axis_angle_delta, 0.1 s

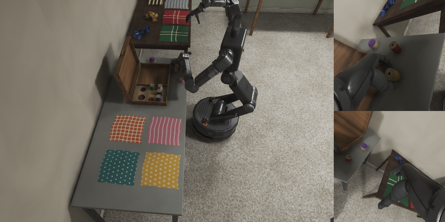R 421 -302 1122, 0 1 -100, 98 17 0, 96, tips 15 -12 123, 21 106 124, 4 106 125, -13 107 122, -28 104 102. L 464 64 845, 0 0 -100, -91 42 0, 54, tips 15 -12 125, 24 -81 125, 6 -82 125, -10 -40 66, -21 -39 59. Base. Camera -55 1702 2336, 22 -58 -78, -94 -34 -2

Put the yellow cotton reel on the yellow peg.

right position: 0.0 0.0 0.0
left position: 0.0 0.0 -0.7; rotation: -0.51 -0.84 0.20 0.2; gripper: 5.4; thumb: 0.0 0.0 0.0; index: 0.0 0.0 0.0; ring: 0.0 0.0 0.0; little: 0.0 0.0 0.0
